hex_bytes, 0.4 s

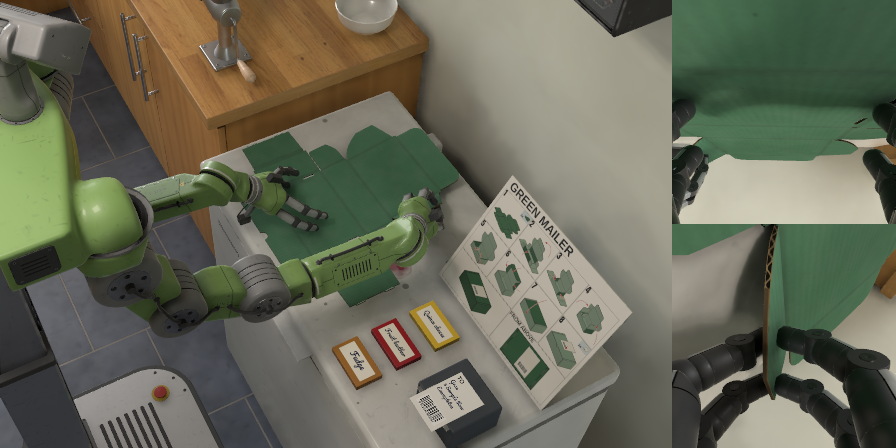R 233 1575 1290, 28 52 81, -43 -69 59, 0, tips 18 -12 145, 18 2 144, -18 -1 142, -18 -15 144. L -35 1594 1315, 69 63 37, -47 0 88, 119, tips 19 67 146, 18 -68 147, -18 -68 146, -18 68 146. Base. Camera 1623, 2 79 62, 100 -2 0

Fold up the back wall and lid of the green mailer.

7CD95966768553D5DDFFF80085D7CC80078C7A18007A77BA8008637C180080080080080080011C7F3801800800800800800800800800800800800800800
